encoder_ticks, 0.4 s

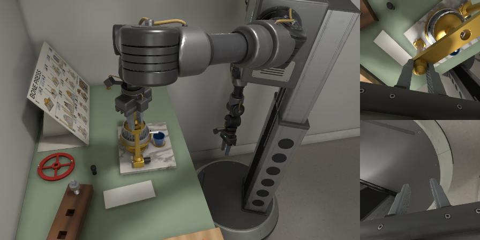R joints 5 7 -117 24 6 -4 -93, 83 -173 397, 3 24 -97, 47 -86 -19, 40. L joints 106 48 -118 121 -71 1 133, 444 330 985, 0 0 -100, -46 -89 0, 26. Torso joints 799. Base. Camera 219 936 1572, 10 -74 -66, -98 -18 6
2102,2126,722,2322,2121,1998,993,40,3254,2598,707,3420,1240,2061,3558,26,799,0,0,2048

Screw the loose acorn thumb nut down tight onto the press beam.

2099,2121,723,2312,2121,2003,993,40,3267,2593,684,3425,1257,2057,3010,0,799,0,0,2048
